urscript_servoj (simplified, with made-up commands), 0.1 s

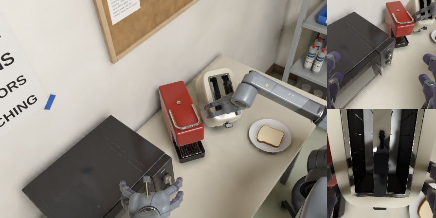R joints -35 52 47 121 -139 87 -43, 482 -593 179, 36 -41 -84, -76 -65 -1, 151, tips 23 -89 174, 22 87 175, -22 85 173, -22 -87 172. L joints 45 35 -20 121 -105 90 -98, 539 5 416, 37 -65 -67, -89 -46 -5, 151, tips 22 88 176, 22 -88 176, -22 -88 176, -22 88 176. Torso joints 722. Camera 243 354 1301, 34 -56 -75, -90 -42 -9
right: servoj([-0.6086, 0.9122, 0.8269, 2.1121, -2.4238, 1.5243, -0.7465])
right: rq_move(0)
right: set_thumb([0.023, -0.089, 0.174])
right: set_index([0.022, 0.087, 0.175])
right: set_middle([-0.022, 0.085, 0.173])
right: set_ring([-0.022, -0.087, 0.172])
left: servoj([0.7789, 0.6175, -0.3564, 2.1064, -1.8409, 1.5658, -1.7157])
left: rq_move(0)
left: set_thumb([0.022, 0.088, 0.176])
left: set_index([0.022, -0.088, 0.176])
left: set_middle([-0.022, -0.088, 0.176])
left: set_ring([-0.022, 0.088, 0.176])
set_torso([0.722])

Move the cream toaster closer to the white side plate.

right: servoj([-0.6130, 0.9064, 0.8133, 2.1137, -2.4278, 1.5362, -0.7244])
right: rq_move(17)
right: set_thumb([0.021, -0.060, 0.181])
right: set_index([0.023, 0.040, 0.182])
right: set_middle([-0.021, 0.071, 0.177])
right: set_ring([-0.021, -0.068, 0.177])
left: servoj([0.7833, 0.6151, -0.3600, 2.1040, -1.8435, 1.5670, -1.7136])
